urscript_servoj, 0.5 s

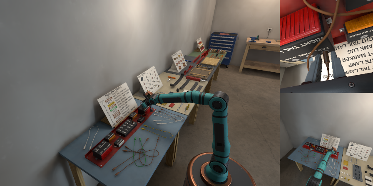R joints 36 8 104 -12 23 16, 712 -489 907, 53 -48 -70, 68 73 1, 21. Base. Camera 761 895 1859, -3 -87 -49, -100 4 -1
servoj([0.6224, 0.1344, 1.8087, -0.2040, 0.4046, 0.2847])
rq_move(207)
set_base([0.000, 0.000, 0.0000])

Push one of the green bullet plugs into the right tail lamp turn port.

servoj([0.5891, 0.0431, 1.8443, -0.2572, 0.4737, 0.2518])
rq_move(209)
set_base([0.000, 0.000, -0.0002])
